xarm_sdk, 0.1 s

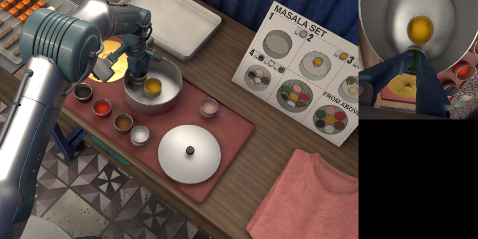R 702 35 67, -1 0 -100, -96 29 0, 12. Base. Camera 109 -280 1050, 45 11 -89, 38 -92 7
arm.set_servo_cartesian([702.1, 34.7, 66.8, 179.7, -0.3, -106.8])
arm.set_gripper_position(114)
base.move(0.0, 0.0, 0.0)

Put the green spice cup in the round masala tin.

arm.set_servo_cartesian([702.2, 34.8, 50.3, 179.9, -0.2, -106.8])
arm.set_gripper_position(142)
base.move(0.1, -0.1, 0.0)
